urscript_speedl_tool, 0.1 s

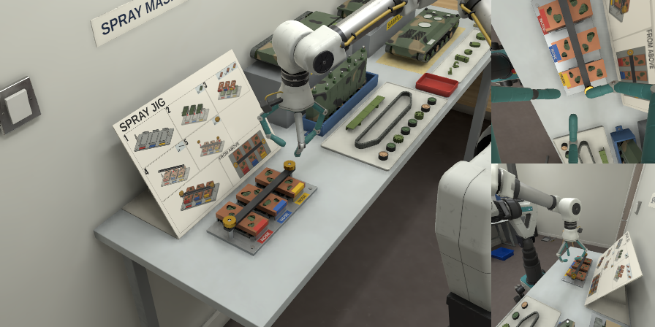R 73 823 1086, 0 100 0, -9 0 100, 46, tips 0 -29 167, 26 15 168, -25 15 167. Base. Camera 1745, -3 61 79, 100 5 0

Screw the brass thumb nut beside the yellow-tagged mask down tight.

speedl(in_tool([0.007, -0.031, -0.004, -0.02, 0.05, -0.63]), a=5)
rq_move(187)
set_thumb([0.000, 0.000, 0.000])
set_index([0.000, 0.000, 0.000])
set_middle([0.000, 0.000, 0.000])
set_base([0.000, 0.000, 0.00])
